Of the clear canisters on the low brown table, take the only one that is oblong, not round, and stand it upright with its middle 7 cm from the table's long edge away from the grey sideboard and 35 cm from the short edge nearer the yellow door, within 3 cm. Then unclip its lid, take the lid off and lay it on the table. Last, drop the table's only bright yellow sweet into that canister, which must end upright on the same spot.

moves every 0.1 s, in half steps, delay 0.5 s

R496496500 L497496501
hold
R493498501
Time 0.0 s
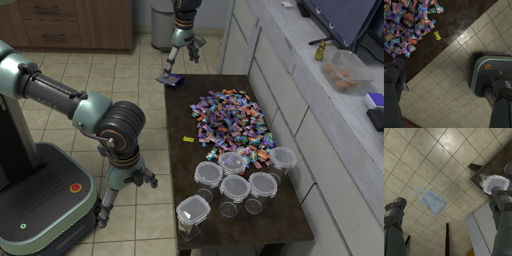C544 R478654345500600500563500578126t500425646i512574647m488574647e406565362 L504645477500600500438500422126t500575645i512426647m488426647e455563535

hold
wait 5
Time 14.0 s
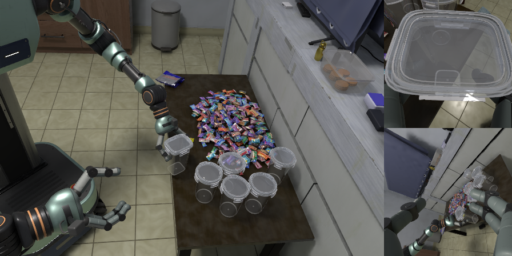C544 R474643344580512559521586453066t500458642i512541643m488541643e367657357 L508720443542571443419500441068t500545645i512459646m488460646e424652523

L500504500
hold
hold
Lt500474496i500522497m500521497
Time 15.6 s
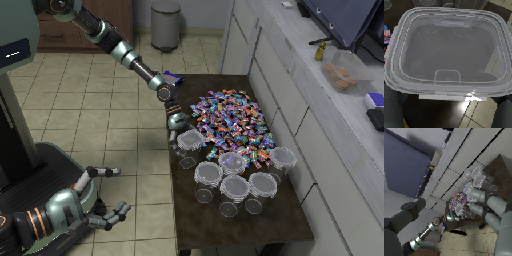C544 R474643344580512559521586453066t500458642i512541643m488541643e367657357 L518726454542571443419500441081t500551645i512453647m488454647e430649522

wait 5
Lt500494500i500505500m500505500
hold
Li500505500m500505500
Li500505500m500505500
Li500505500m500505500
Lt500498500i500505500m500505500
Lt500502500i500499500m500505500
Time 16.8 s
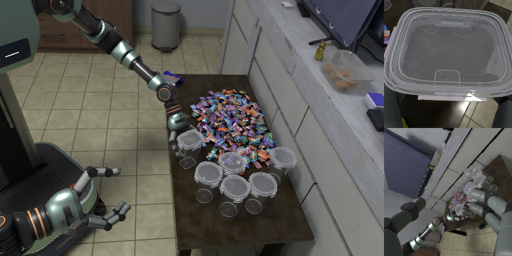C544 R474643344580512559521586453066t500458642i512541643m488541643e367657357 L518726454542571443419500441086t500552645i512449647m488449647e430649522

Li500499500m500505500
Lt500488500i500509500m500508500
Lt500473497i500520498m500516498
Lt500463492i500527495m500524495
Lm500525495
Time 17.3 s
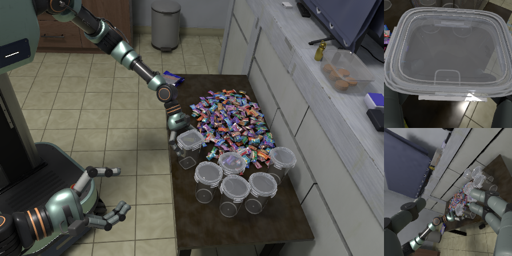C544 R474643344580512559521586453066t500458642i512541643m488541643e367657357 L518726454542571443419500441075t500548645i512456647m488457647e430649522

Lt500465491i500529494m500528494
Lt500466492
hold
hold
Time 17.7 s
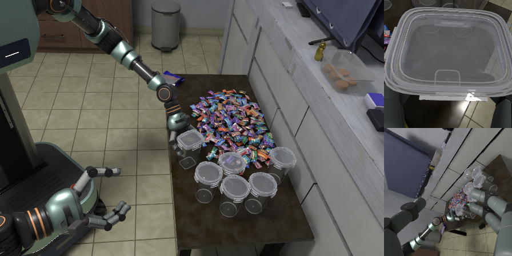C544 R474643344580512559521586453066t500458642i512541643m488541643e367657357 L518726454542571443419500441070t500545646i512458647m488459647e430649522

R502500501 L498470499
R506500502 L494442493
R507500503 L487422475
R509502504 L476410458
R511504505 L473406450
R513504505 L473406445
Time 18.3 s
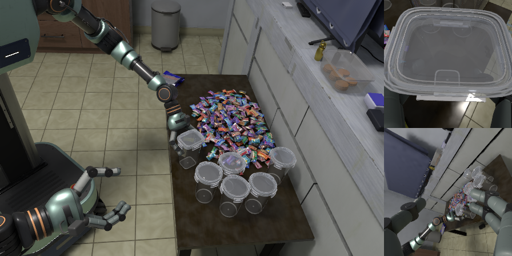C544 R474643344580512559521586453066t500458642i512541643m488541643e367657357 L517725454542571443420500441068t500544645i512458647m488459646e430650522

R515504506 L473404439
R517504507 L475408435
R518506508 L480412429
R518506508 L485418422
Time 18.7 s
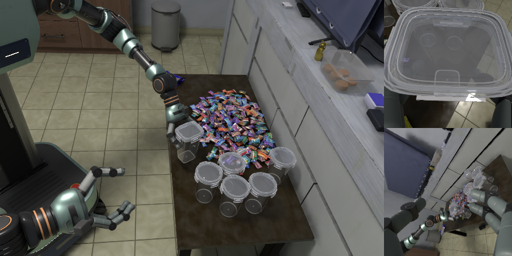C544 R476643345580512559521586453066t500458642i512541643m488541643e368657357 L514708448542571443419500441068t500544645i512458647m488459646e433641530

R517506507502500501500 L489424417
R517506507 L495432413
R517504505 L499436409
R517504505 L500440407
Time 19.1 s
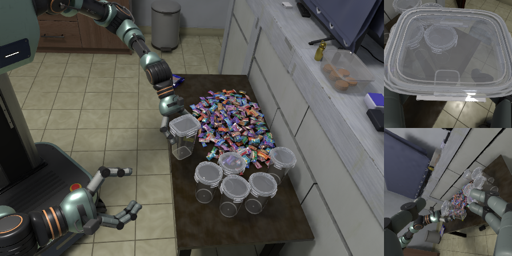C544 R480645346580512559521586453066t500458642i512541643m488541643e371656358 L509689435542571443420500441068t500544645i512458647m488459646e439633533

R517504507 L499442404
R514504508 L500444407
R513504505 L501442405
R513502505 L499440404
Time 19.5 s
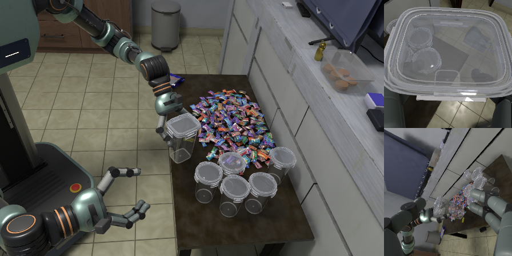C544 R484647348580512559521586454066t500458642i512541643m488541643e374654359 L507673417542571443420500441068t500544645i512458647m488459646e439649517

R511502505 L500442407
R509502504 L500444411
R506502502 L499456430
R505498504 L497466449
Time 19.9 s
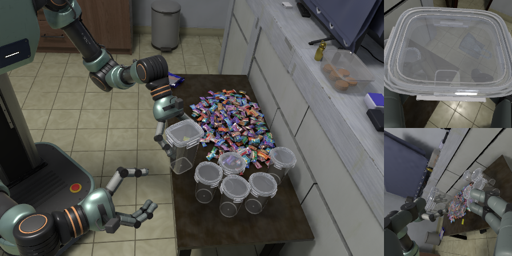C544 R488648349580512559521586454066t500458642i512541643m488541643e377652360 L508663399542571443419500441068t500544645i512458647m488459646e437663481

L500482474
hold
L499498502
hold
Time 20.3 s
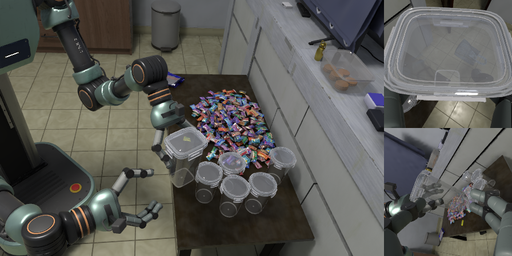C544 R491649349580512559521586454066t500458642i512541643m488541643e379651360 L508651378542571443419500441068t500544645i512458647m488459646e436660450

R501498503 L497498501
R512498512
R528498520
R535496525 L499498502500502500500
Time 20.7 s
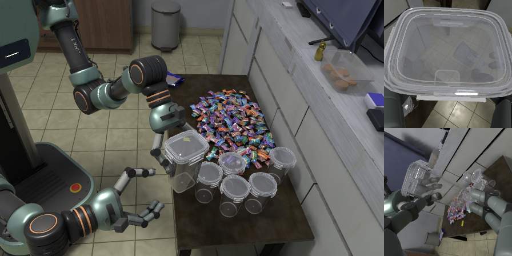C544 R492649350580512559521586454066t500458642i512541643m488541643e379650360 L508647371542571443419500441068t500544645i512458647m488459646e435657441

R532496526
R526496522
R519496517
R510490508
